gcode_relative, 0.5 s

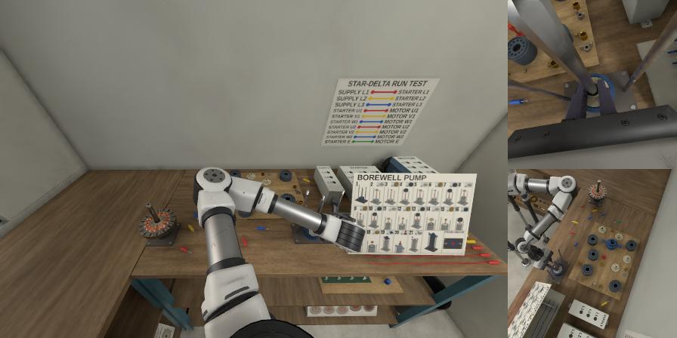R 697 -110 75, 67 18 -72, 25 -97 -1, 18. Base. Camera 255 21 624, 78 19 -59, 24 -97 0

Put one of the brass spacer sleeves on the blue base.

G91 G1 X-1.0 Y-0.2 Z2.0 A0.0 B0.0 C0.0 S32.1
